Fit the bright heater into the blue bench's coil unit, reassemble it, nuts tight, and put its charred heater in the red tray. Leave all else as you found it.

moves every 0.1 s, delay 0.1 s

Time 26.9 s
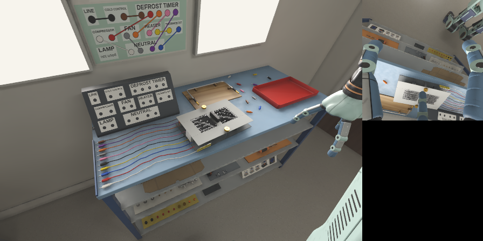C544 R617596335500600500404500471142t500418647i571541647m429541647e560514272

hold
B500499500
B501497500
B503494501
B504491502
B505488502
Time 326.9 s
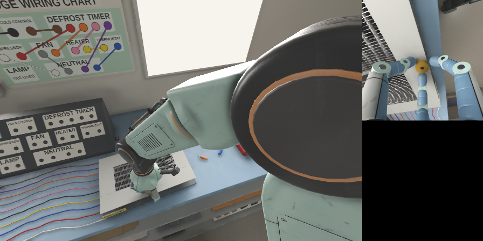C544 R476640310500600500476500403030t500477647i520511647m480511646e527517273

R500500500501443500500
R500500500500443500500
R500500500500448500500
R500500500500468500500
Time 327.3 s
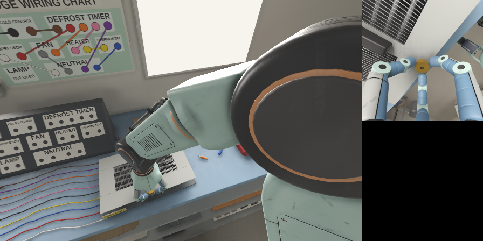C544 R476640310500600500557500418030t500477647i520511647m480511646e527517273

R500500500500488500500
hold
hold
R500500500500502500500t500505500i496498500m504498500
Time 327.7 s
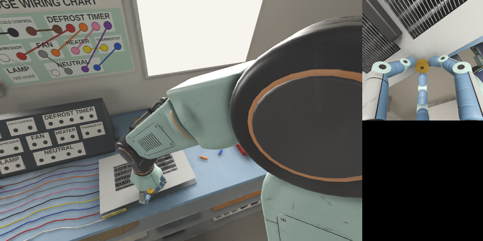C544 R476640310500600500572500430030t500477647i520511647m480511646e527517273

R500500500500503500500
R500500500500508500500t500505500i496498500
R500500500500516500500t500499500i496498500m504498500
R500500500500534500500t500499500i495498500m500500501
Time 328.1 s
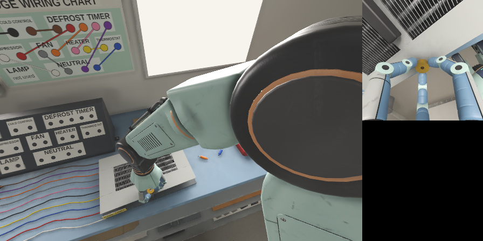C544 R476640310500600500565500424023t500481647i517509647m483510647e527517273

R500500500500551500500t500506497i494497497m505496497
R500500500500557500500t500513495i489494493m511493493
R500500500500559500500t500516493i483492490m517490490
R500499499500559500500t500514494m516490491
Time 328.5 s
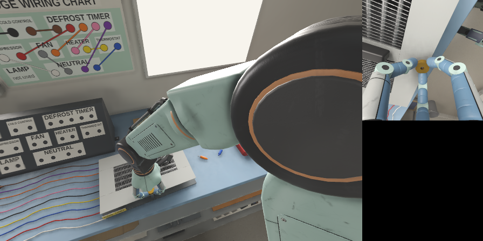C544 R476640310500600500498500400020t500482646i516507646m485510646e527517273

R500499499499561500500m515489491
R500499499499559500500i483494491
R500499500500559500500
R500499500500560500500
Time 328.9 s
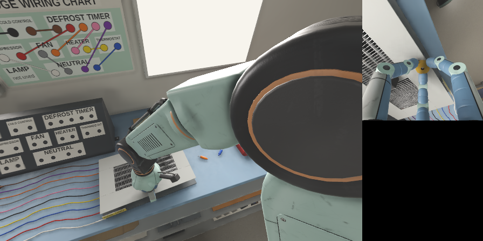C544 R476640310500600500421500439019t500483646i515507646m485510646e527517273

R499499500500560501500
R500499500499560501500
R500499500499560500500t500512494m515488491
R500499500499560500500
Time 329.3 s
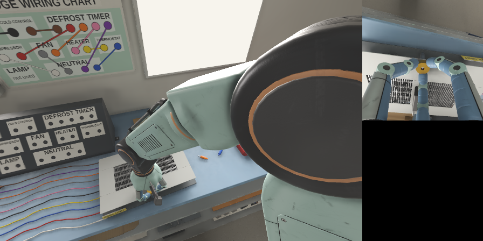C544 R476640310500600500403500524019t500483646i515508646m485510646e527517273

R500499500500559500500
R500499501500559500500
R500499501500559500500
R501499500500551500500
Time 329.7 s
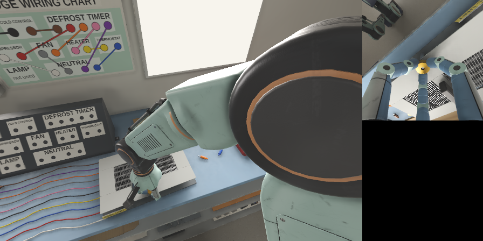C544 R476640310500600500456500590019t500483646i515508646m484510646e527517273

R501499500500543500500i483495491m515487491
R501499500500539500500
R501499500500537501500
R501499500500538501500
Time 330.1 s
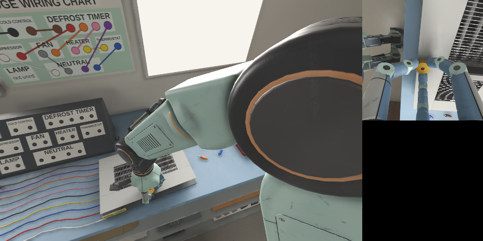C544 R476640310501600500519500598019t500483646i515508646m484510646e527517273

R502499500500538500500
R502499500500538500500
R501499500500538500500
R501499499500538500500
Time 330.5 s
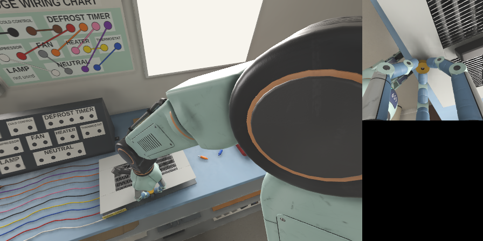C544 R476640310500600500568500573019t500483646i515508646m485509646e527517273

R501499499500537500500
R501499499499537500500i482496491m514487491
R501499499499536500500
R501499499500528500500i480498491m513485491
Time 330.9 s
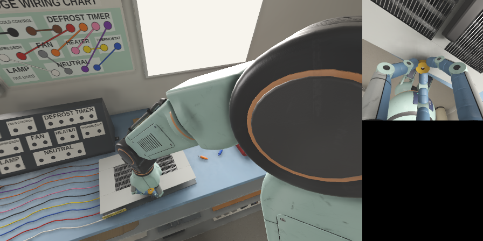C544 R476640310500600500596500526019t500483646i516506646m486510646e527517273

R501499499500519500500
R500500500500497500500
Ri479500490m511483490
hold
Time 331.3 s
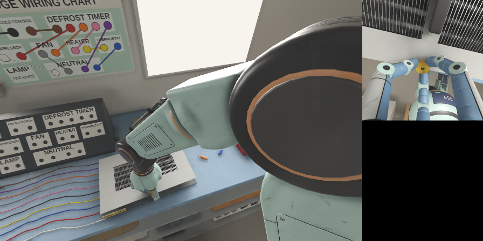C544 R476641310500600500599500513019t500483646i516507646m485511646e527517273

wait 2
R500499499t500509496i487496494m510488493
Rt500503499i495500498m503496498
Rt500499500i501501500m499500500
Rt500497500i502502500m497501500
Rt500495500i503503500m496502500
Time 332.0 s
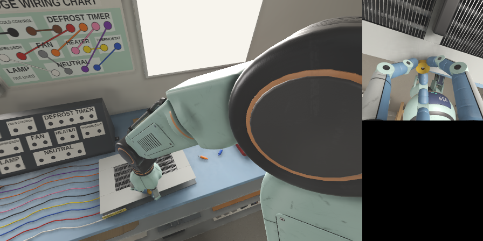C544 R476640310500600500599500514023t500481646i518507646m483511646e527517273

R501497500500499500500t500489500i508507500m490504500
R503487504500496500500t500491500i508507500m493503500
R506478510500491500500i505505500
R515483524500483500500
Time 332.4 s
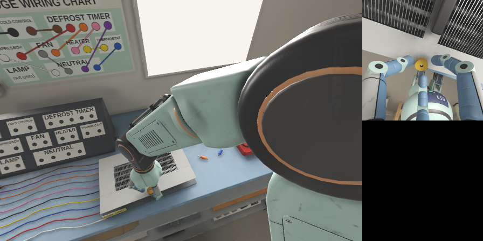C544 R477635312500600500598500521041t500471646i525514646m476515646e530516271

R523493538500477500500
R527500546500474499500
R528501547501473499500
R527500546501473500500
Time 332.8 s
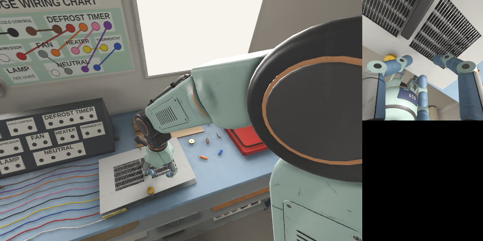C544 R488634329500600499584500554042t500471646i525515646m475515646e532517276

R528500546501473500500
R528500547501473500500
R528500547501472499500
R528500546501473499500
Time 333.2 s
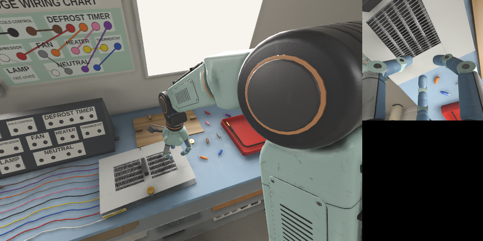C544 R501634349500600499556501583042t500471646i525515646m475515646e533521285

R528501546501473500500
R528501546501472500500
R526504544501472499500
R520517534501471499500
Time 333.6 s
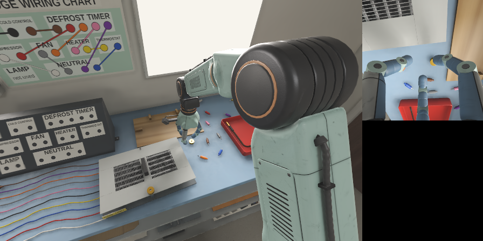C544 R513634369500600499518501598042t500471646i525515646m475515646e535528297

R513531522501472500500
R506533510501478500500
R502527503501484499500
R500516499500491499500
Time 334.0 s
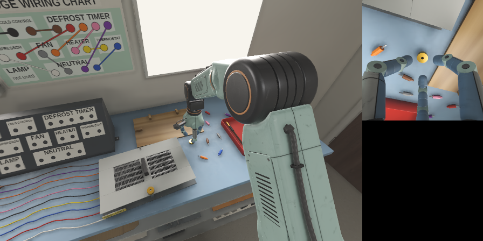C544 R517647375500600500484500599042t500471646i525515646m475515646e534535305

R499505499500497500500
hold
hold
R500506501t500504500i496498500m503498500
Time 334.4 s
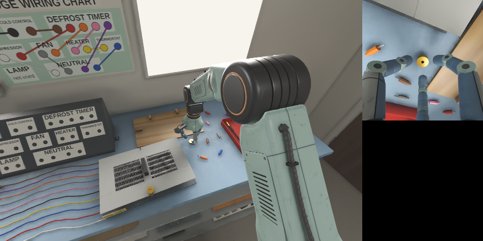C544 R517648375500600500482500598042t500471646i525515646m475515646e534536305

R501512501
R501513500t500504500i496498500
R501511500t500504500i496498500m503498500
R500507500501500500500t500504500i496498500m503498500
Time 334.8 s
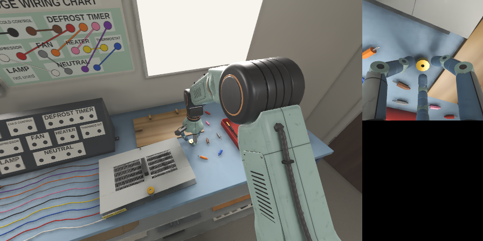C544 R517653375500600500482500598033t500476646i521513646m478513646e534538307

R500504500t500504500i496498500m503498500
Rt500504500i496497500m503498500
Rt500504500i496497500m503498500
Rt500504500i496497500m503498500
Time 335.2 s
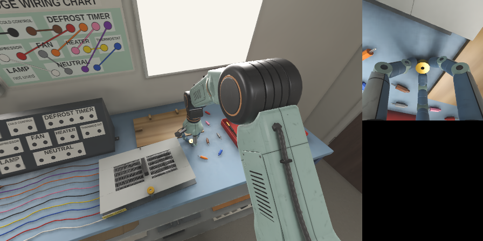C544 R517654375500600500482500598024t500481646i517510647m482511646e534538307

Rt500499500i500499500m503498500
Rt500501500i498499499m501500500
Rt500505498i494496497m505497498
Rt500509497i489494495m509495496
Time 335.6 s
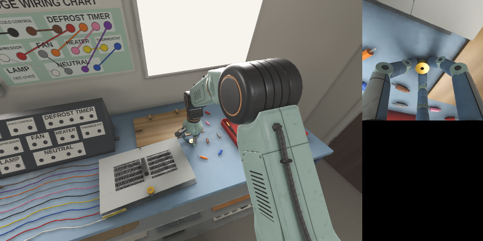C544 R517654375500600500482500598022t500481647i516509647m483510647e534538307

Rt500507497i491495496m508495496
R500499500
R500497500
R500492500500498500500
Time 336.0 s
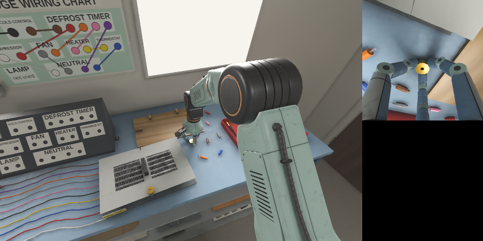C544 R517654375500600500482500598020t500482646i515509646m484510646e534538307

R500481500500485500500
R500469500500470500500
R497463499500456500500
R492465497500447500500t500508496i491493495m509495495
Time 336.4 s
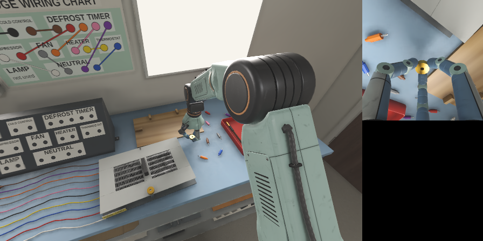C544 R517642375500600500445500583020t500482646i515509646m484509646e535533303

R483472494500441500500t500509496i489493494m510494494
R476482492500442499500i489492494
R467490489500442499500
R461496487500441500500
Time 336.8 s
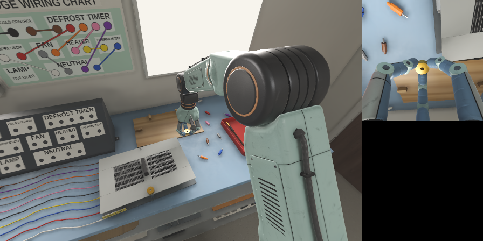C544 R507633371500600500401500511020t500482646i515509646m484509645e532530298

R459499486500442500500
R458499485500441500500
R458499485500441500500
R459499486500442500500
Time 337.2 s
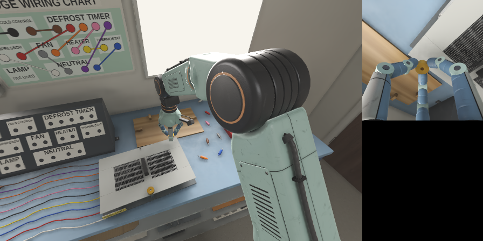C544 R489633365500600500428500431020t500482646i515509646m484509645e525531297

R458499486500442501500
R459499486500443501500
R459499486501443500500
R461499486501445500500
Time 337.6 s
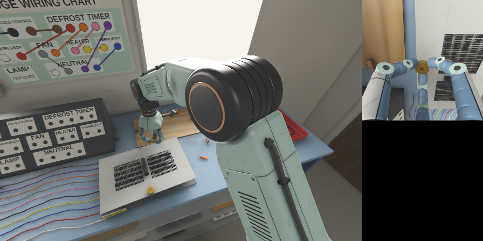C544 R470632360500600500507500400020t500482646i515509646m484509645e517534296

R468500488500457501500
R476499492500471501500i488493494m509493496
R487499496500485500500
R496500499500495500500t500508497i490494495m507494497
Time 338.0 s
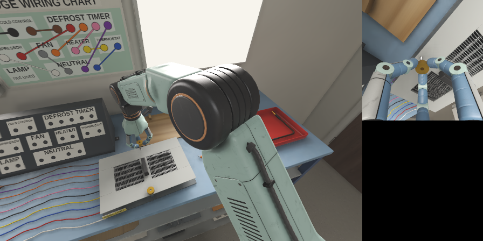C544 R460632356500600500552500414020t500482646i515509646m484509646e512536295

Rt500506497i493495496m506496497
hold
Rm507496497
hold
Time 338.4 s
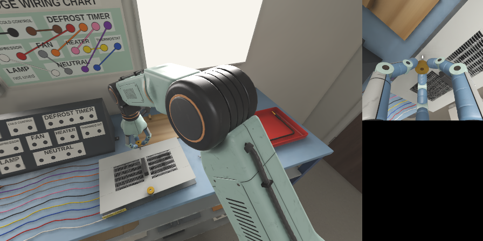C544 R459632356500600500552500415020t500482646i515509646m483509646e512536295

R501501500
R501503499
R500505499
R500506499
R500506500
